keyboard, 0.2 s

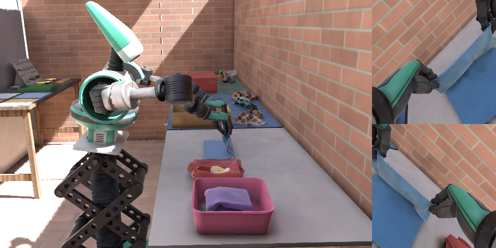R 168 484 1577, 32 94 8, 91 -33 23, 0, tips 17 43 125, 22 54 127, 5 49 126, -13 47 122, -28 49 110. L 175 488 1805, 31 95 -10, -90 32 30, 0, tips 16 -42 125, 23 -54 126, 3 -47 126, -12 -47 121, -28 -49 109. Base. Camera 600, -1 27 96, 100 2 0

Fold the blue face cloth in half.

R> a14 f14 e1 l1 L> a13 f14 l1
